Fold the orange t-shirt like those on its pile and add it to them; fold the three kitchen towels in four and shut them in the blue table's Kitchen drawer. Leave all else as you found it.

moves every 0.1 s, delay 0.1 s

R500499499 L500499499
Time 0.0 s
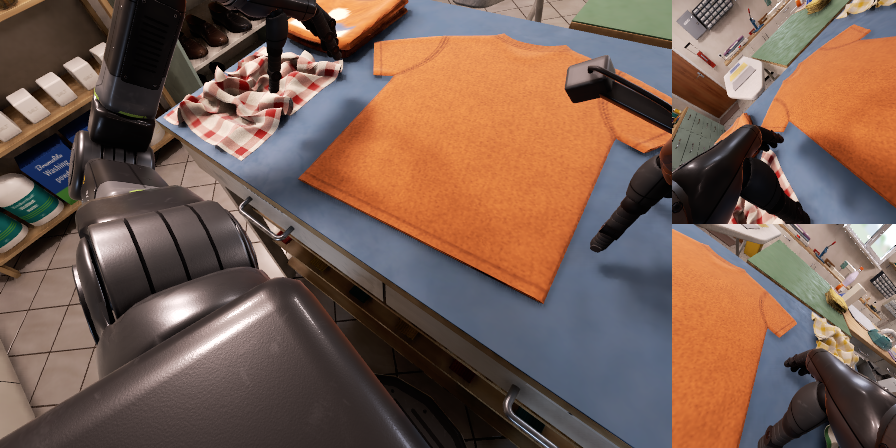C557 R571586300500600500580500560096t515488623i521606624m504606625r487607622l472604602e600544223 L476571369500600500420500440096t515512623i521394624m504394625r487393622l472396602e407575327 E553551

E498489
E493464
L500498498 E487433
E483411
E483410
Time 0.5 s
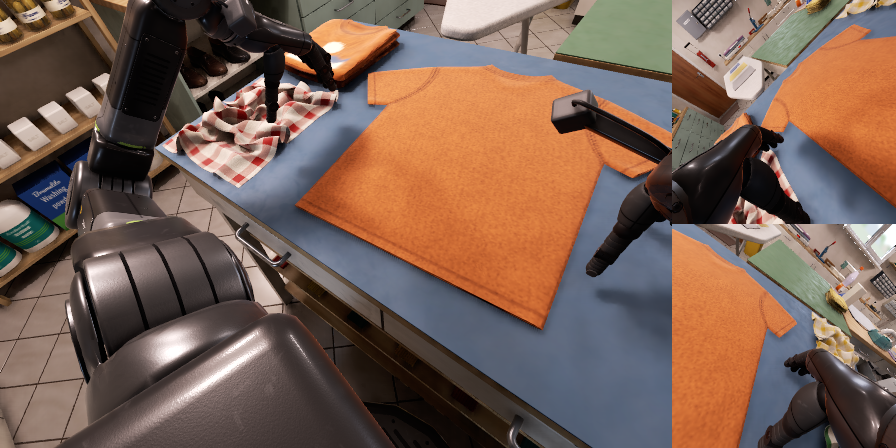C548 R568589301500600500578500562096t515488623i521606624m504606625r487607622l472604602e600547224 L472574366500600500422500437096t515512623i521394624m504394625r487393622l472396602e403578322 E552542

E488432
hold
hold
hold
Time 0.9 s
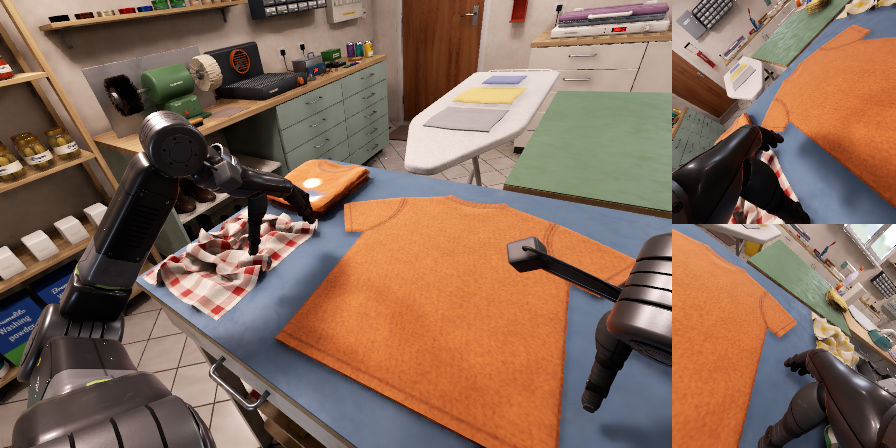C533 R564595302500600500575500566096t515488623i521606624m504606625r487607622l472604602e599552227 L464580362500600500425500434096t515512623i521394624m504394625r487393622l472396602e398583314 E549526

hold
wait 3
E490503
E467508
E434516
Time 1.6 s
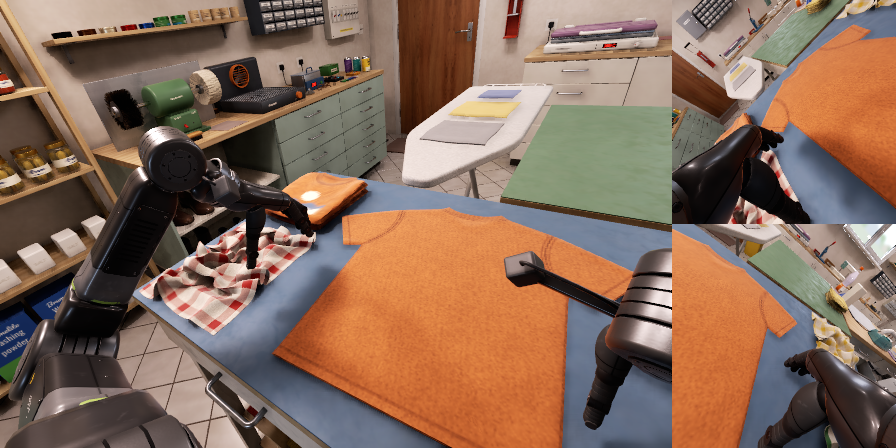C533 R562595303500600500574500568096t515488623i521606624m504606625r487607622l472604602e599553228 L462580361500600500426500432096t515512623i521394624m504394625r487393622l472396602e397583313 E548526

E400525
E371532
E352537
E345539
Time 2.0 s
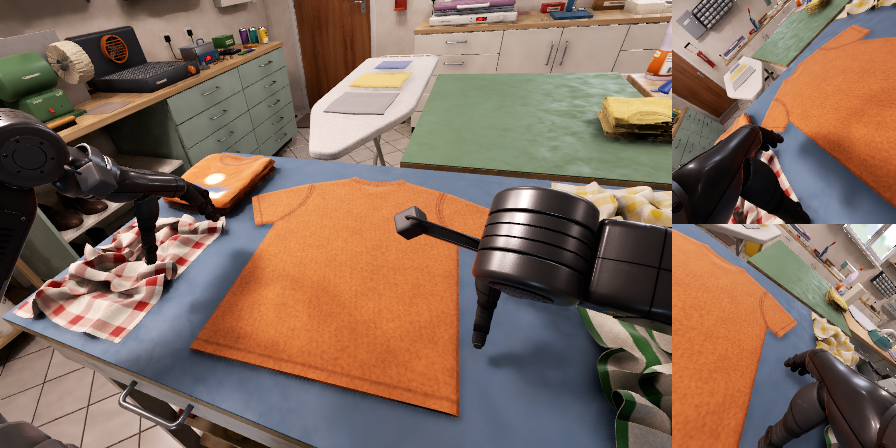C541 R528592322500600500542500591096t515488623i521606624m504606625r487607622l472604602e591550268 L412577337500600500458500409096t515512623i521394624m504394625r487393622l472396602e371580267 E525532

E350538
E367533
E395526
E431517
